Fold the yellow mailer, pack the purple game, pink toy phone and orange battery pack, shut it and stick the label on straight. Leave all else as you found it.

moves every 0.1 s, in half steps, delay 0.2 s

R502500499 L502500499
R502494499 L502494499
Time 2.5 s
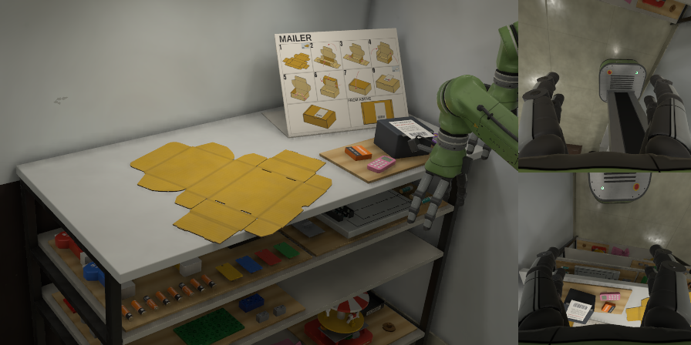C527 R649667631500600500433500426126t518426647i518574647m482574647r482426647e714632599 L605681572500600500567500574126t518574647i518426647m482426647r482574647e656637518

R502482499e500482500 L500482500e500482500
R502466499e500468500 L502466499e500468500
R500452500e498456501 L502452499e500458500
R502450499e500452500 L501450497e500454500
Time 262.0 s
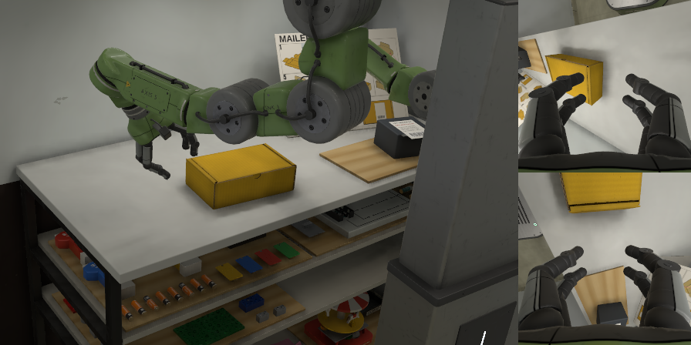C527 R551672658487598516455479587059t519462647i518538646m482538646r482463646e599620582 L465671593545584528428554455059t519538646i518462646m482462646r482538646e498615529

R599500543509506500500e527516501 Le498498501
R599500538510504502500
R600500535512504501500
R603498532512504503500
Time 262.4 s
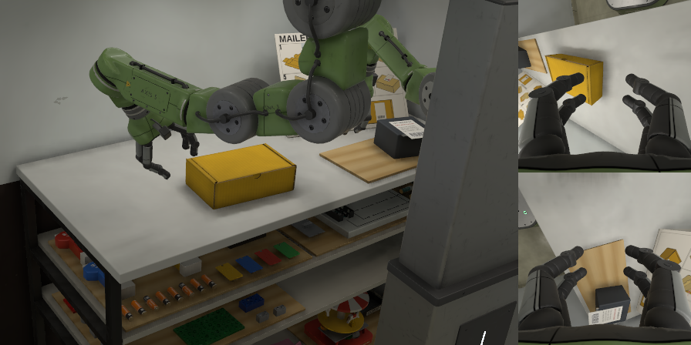C527 R571673669486597521458475587059t519462647i518538646m482538646r482463646e605623582 L465671594545584528428554455059t519538646i518462646m482462646r482538646e498615529

R602500530512504503500
R601500528514504502500
R602500530514506502500
R601500528512506503500
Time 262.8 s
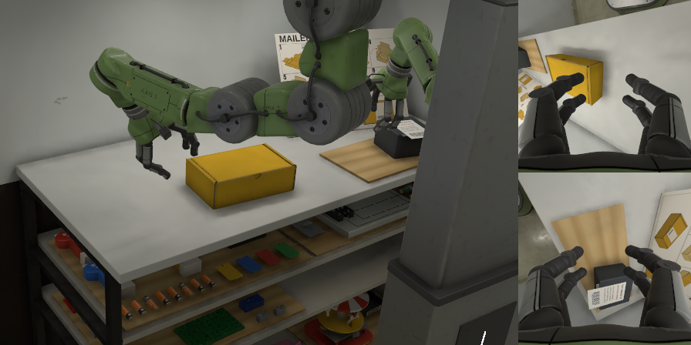C527 R594673676483594530461466586059t519462647i518538646m482538646r482463646e611624581 L465671594545584528428554455059t519538646i518462646m482462646r482538646e498615529

R597500528512504501500
R578504521509504500500
R555508514507504501500
R540508510507502501500
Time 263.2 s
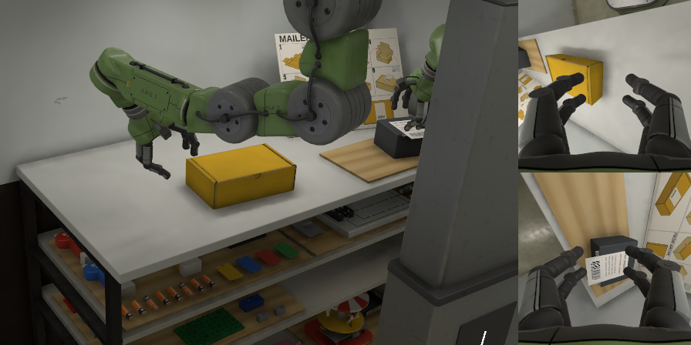C527 R615673683482590539465457583059t519462647i518538646m482538646r482463646e615625583 L465671594545584528428554455059t519538646i518462646m482462646r482538646e498615529

R533506509506502499500
R521502503
hold
hold
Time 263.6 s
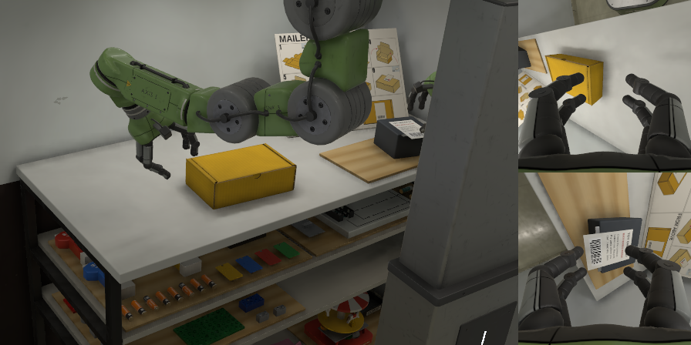C527 R624675686482589543467454582059t519462647i518538646m482538646r482463646e617626584 L465671594545585528428553455059t519538646i518462646m482462646r482538646e498615530

hold
hold
hold
R497498499
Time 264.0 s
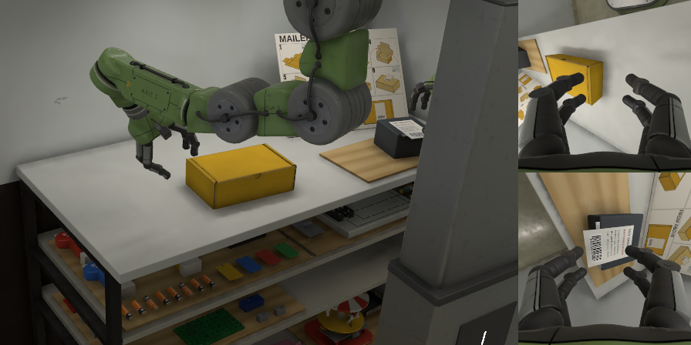C527 R624675686483589543467454582059t519462647i518538646m482538646r482463646e617626584 L465671594545585528428553455059t519538646i518462646m482462646r482538646e498615530

hold
hold
hold
R501528488t500505500i500495500m500495500r500505500e498496492 Le498490501
R501554484e497504484
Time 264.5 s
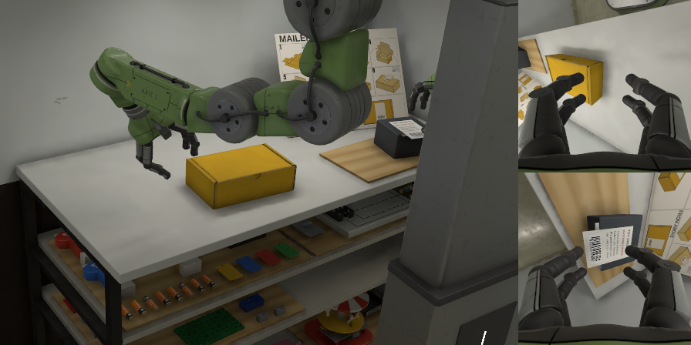C527 R623674686483589543467454582059t519462647i518538646m482538646r482463646e617626584 L465671594545585528428553455059t519538646i518462646m482462646r482538646e498615530

R498554492t500505500i500495500r500505500
R496542502t500505500i500495500m500495500r500505500
R496518506t500505500i500495500m500495500r500505500
Rt500505500i500495500r500505500
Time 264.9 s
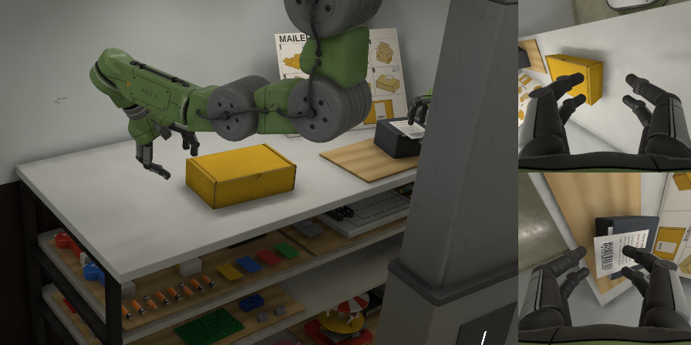C527 R623685685483589543467454582048t519468647i518532646m482533646r482468647e617627583 L465671593545585528428553455059t519538646i518462646m482462646r482538646e498614530

R501500497t500505500i500495500m500496500r500505500
Rt500505500i500495500m500496500r500505500
R501498497t500505500i500495500m500496500r500505500
Rt500505500i500495500m500496500r500505500
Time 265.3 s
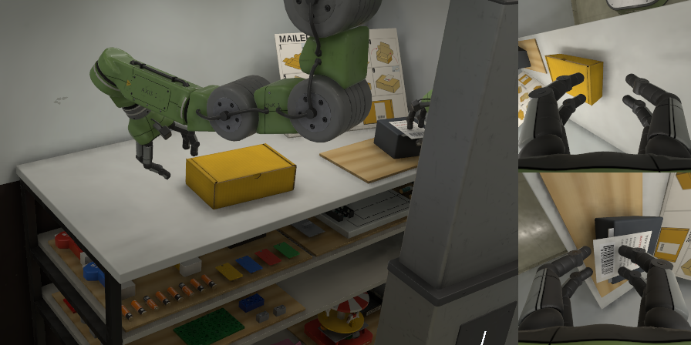C527 R623686685483589543467454582034t519476647i518526646m482527646r482475647e617627583 L465671594545585528428553455059t519538646i518462646m482462646r482538646e498614530

Rt500505500i500495500m500496500r500505500
Rt500505500i500496500m500496500r500505500
Rt500505500i500495500m500496500r500505500
Rt500505500i500496500m500496500r500505500
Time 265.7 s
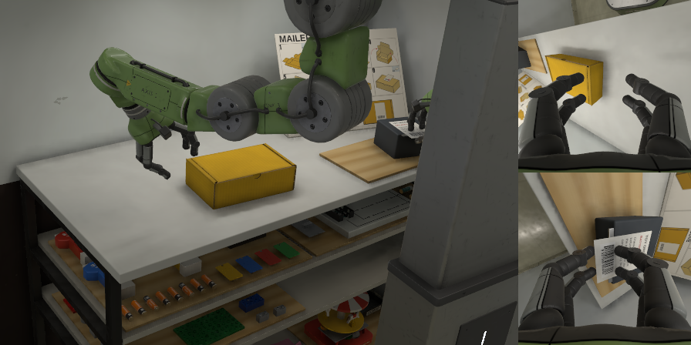C527 R623686685483589543467454582023t519481647i518521646m482523646r482480647e617627583 L465671594545585528428553455059t519538646i518462646m482462646r482538646e498614530

Rt500505500i500496500m500496500r500505500
Rt500505500i500495500m500496500r500505500
Rt500505500m500496500r500505500
Rt500505500i500498500m500496500r500505500
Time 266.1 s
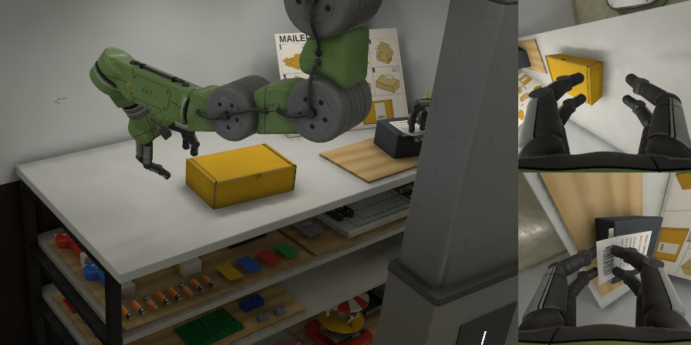C527 R623686685483589543467454582012t519488647i518516647m482518646r482486647e617627583 L465671594545585528428553455059t519538646i518462646m482462646r482538646e498614530

Rt500506500i500500499m500496501r500505500
Rt500501500m500496501r500505500
Rm500501500r500505500
Rt500503499i500498500m500497499r500502499
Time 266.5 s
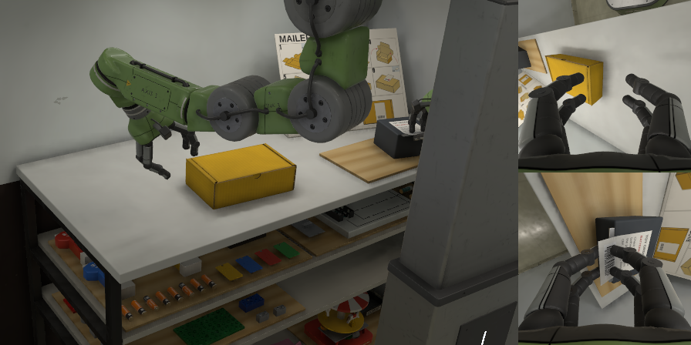C527 R623686685483588543467453582009t519491647i518516646m482515647r482492647e617627583 L465671593545584528428553455059t519538646i518462646m482462646r482538646e498614530

R500500500t500507497i500493498m500492497r500506497
R500494500t500509497i500492498m500490497r500507496
R500488500t500508497i500491497m500489496r500507496
R500482500i500491497m500489496r500507497
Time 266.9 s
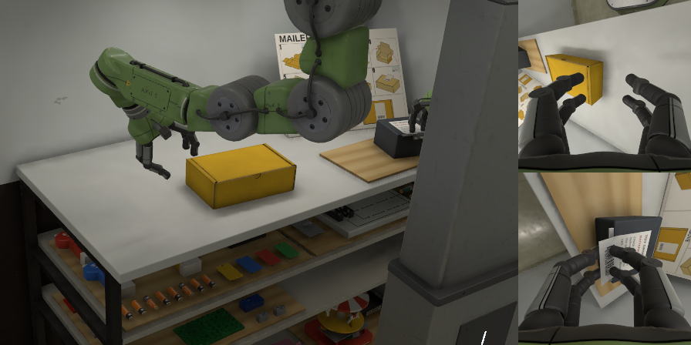C527 R623685686483588543467453582002t519495645i518513646m482513646r482495645e617627583 L465671593545584528428553455059t519538646i518462646m482462646r482538646e498614530

R500472504t500504498i500490496m500488495r500507497
R497462508t500505498i500490496r500508497
R494452516
R490442522
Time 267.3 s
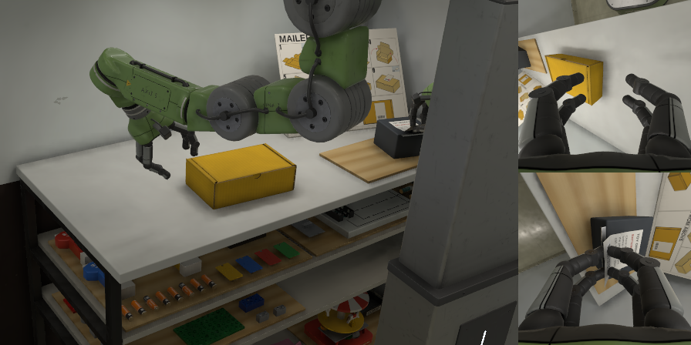C527 R622680687483589543467454582000t519497645i518510645m482510646r482497644e617625584 L465671594545585528428553455059t519538646i518462646m482462646r482538646e498614530

R487430530
R486422537
R487422534r500507496
R489432525
